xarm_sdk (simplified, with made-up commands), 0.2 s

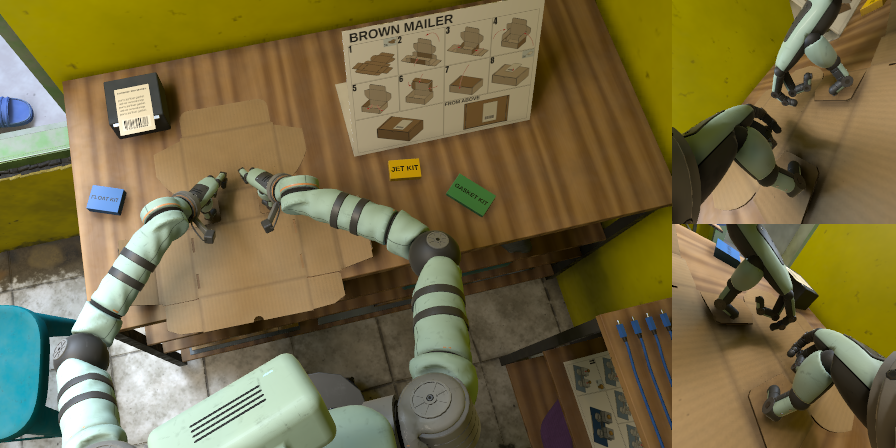R 592 -13 14, 5 18 -98, 85 50 14, 31, tips 13 9 91, 13 70 92, 5 36 62. L 591 65 14, 5 -19 -98, -86 49 -14, 31, tips 13 -10 91, 13 -69 92, 5 -37 62. Base. Camera 76 -74 1296, 31 -7 -95, -19 -98 2
right.set_servo_cartesian([592.3, -13.2, 14.3, 172.0, -7.6, 121.6])
right.set_gripper_position(329)
right.move_thumb(12.6, 9.4, 90.9)
right.move_index(12.6, 69.9, 91.6)
right.move_middle(5.3, 36.5, 62.2)
left.set_servo_cartesian([590.9, 65.3, 14.4, -172.1, -8.1, -120.5])
left.set_gripper_position(324)
left.move_thumb(12.6, -9.6, 90.8)
left.move_index(13.2, -69.2, 91.8)
left.move_middle(5.1, -36.6, 62.4)
base.move(0.0, 0.0, 0.0)

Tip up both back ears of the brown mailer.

right.set_servo_cartesian([593.6, -24.1, 34.5, 172.1, -7.3, 123.6])
right.set_gripper_position(334)
right.move_thumb(12.6, 8.9, 90.9)
right.move_index(12.4, 70.0, 91.9)
right.move_middle(5.4, 36.6, 62.5)
left.set_servo_cartesian([592.0, 76.2, 34.6, -172.2, -7.4, -122.5])
left.set_gripper_position(328)
left.move_thumb(12.5, -8.8, 90.5)
left.move_index(13.2, -69.3, 91.8)
left.move_middle(5.1, -36.7, 62.4)
